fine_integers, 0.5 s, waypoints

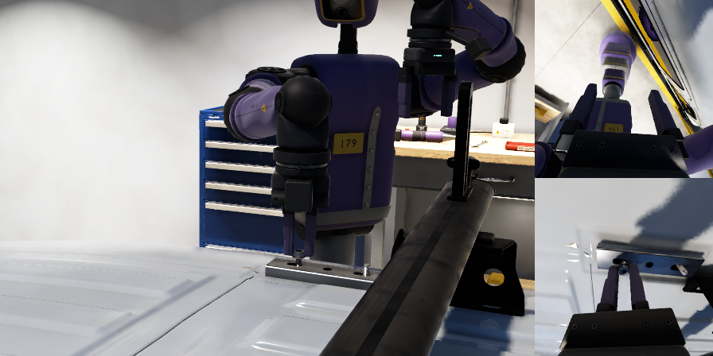R 465 -313 1042, 0 0 -100, 52 85 0, 14. L 327 -31 1191, 0 0 -100, 0 -100 0, 68. Camera 1215 -697 1295, -89 40 -20, 41 91 2
46467,-31316,104211,8469,30245,-7,1409,32694,-3057,119108,-31389,-33,22,6800

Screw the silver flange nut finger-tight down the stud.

46467,-31296,104132,14788,27734,9,10,32704,-3027,119104,-31403,-35,9,6800
